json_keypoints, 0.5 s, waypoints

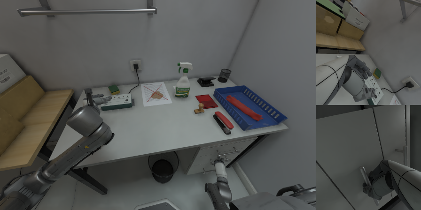R 386 -552 362, 50 -62 -60, 76 0 64, 0, tips 17 43 133, 25 53 135, 7 57 135, -12 57 131. L 627 153 927, 78 -51 -36, -46 -86 21, 34, tips 14 -25 134, 25 -75 135, 6 -76 135, -11 -77 131. Base. Head -11 43. Camera 134 -17 1296, 72 -15 -68, -20 -98 0
{"right": {"points": [325.6, -476.6, 433.9, 378.3, -551.5, 355.7, 393.6, -551.5, 368.6], "thumb": [17.3, 42.8, 133.5], "index": [24.6, 53.0, 134.9], "middle": [6.5, 56.9, 134.8], "ring": [-12.0, 57.5, 130.9]}, "left": {"points": [533.6, 214.4, 971.0, 614.7, 130.1, 932.9, 639.7, 176.6, 921.6], "thumb": [14.4, -25.3, 133.9], "index": [25.0, -75.3, 135.0], "middle": [6.4, -75.8, 135.1], "ring": [-11.3, -76.6, 131.1]}, "base": [0.0, 0.0, 0.000], "head": [-0.200, 0.749]}

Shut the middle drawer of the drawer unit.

{"right": {"points": [323.3, -474.6, 434.9, 375.3, -549.1, 355.8, 391.8, -549.3, 369.8], "thumb": [16.5, 38.8, 132.8], "index": [26.0, 57.1, 134.9], "middle": [6.4, 61.8, 134.6], "ring": [-12.0, 62.5, 131.0]}, "left": {"points": [533.8, 214.5, 970.8, 614.8, 130.0, 932.8, 640.0, 176.8, 921.4], "thumb": [13.8, -24.6, 133.8]}, "base": [0.1, 0.0, 0.001]}
